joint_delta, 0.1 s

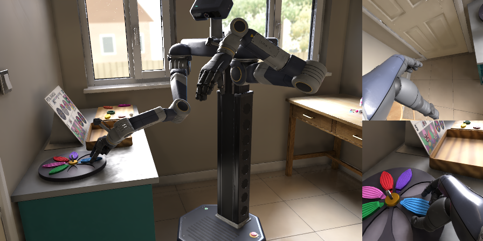R joints -41 55 57 46 -95 -79 140, 634 -194 33, 57 -26 -78, -42 -91 0, 32, tips 16 14 125, 15 80 125, 6 43 71, -10 41 61, -21 40 56. L joints 79 95 -47 116 91 -97 37, 394 298 343, 0 0 -100, -100 0 0, 96, tips 15 12 123, 21 -106 124, 4 -106 125, -13 -107 122, -28 -104 102. Torso joints 555. Base. Camera 1138 981 547, -63 -72 -28, -74 67 -4

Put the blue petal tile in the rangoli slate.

R501500500498500500501501t500499500i500499500m500500502r500500502l500500502 L499500499499500500500500 B500500500
